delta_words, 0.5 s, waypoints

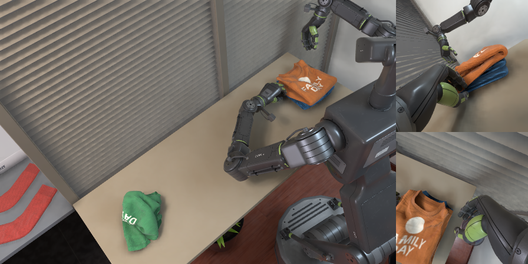R 393 1160 1330, 8 78 -62, -53 56 64, 26, tips 15 27 124, 21 67 125, 4 68 125, -13 68 121, -28 69 109. L 238 1256 1129, 51 74 43, -52 67 -54, 7, tips 15 -36 124, 21 -58 125, 4 -58 125, -12 -59 121, -28 -61 109. Base. Camera 1290, -9 79 60, 99 12 0

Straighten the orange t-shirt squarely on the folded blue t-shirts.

R open 1t500499500i500499500m500500500r500500500l500500500 L right 14 up 2 away 11 open 1t500500501i500501499m500500500r500500500l500500500 B500500500
